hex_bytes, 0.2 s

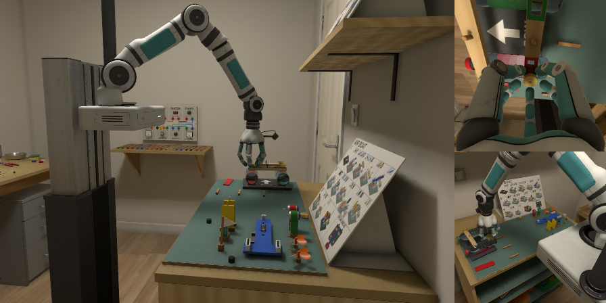R 110 264 1395, 0 100 0, -81 0 -59, 37, tips 0 -27 146, 26 -7 146, 16 21 146, -16 20 147, -24 -9 146. Base. Camera 1245, 0 15 99, 100 -1 0

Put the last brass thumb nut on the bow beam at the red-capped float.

8057FF803800800800C558008008007DD80280E7F28027F8800800800800800800800800800
